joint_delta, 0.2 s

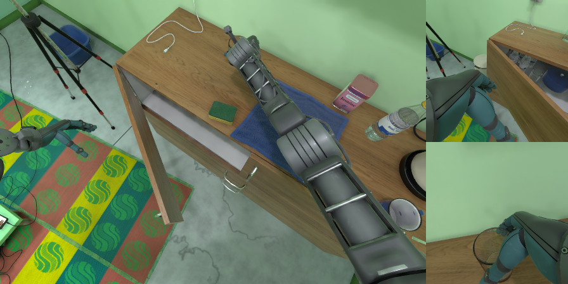R joints 62 -2 -37 26 -12 -47 113, 845 -155 368, 58 31 -76, 47 -88 0, 96, tips 15 -12 123, 21 97 126, 4 100 125, -12 100 122. L joints 1 58 -3 93 85 -62 16, 497 408 338, -17 -58 -80, -97 -6 25, 96, tips 15 12 123, 21 -106 124, 4 -106 125, -13 -107 122. Torso joints 322. Base. Camera 216 -4 962, 36 -3 -93, -7 -100 0

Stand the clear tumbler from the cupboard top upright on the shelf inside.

R500500500500500500500496t500500500i500496500m500495500r500495500 B500500500
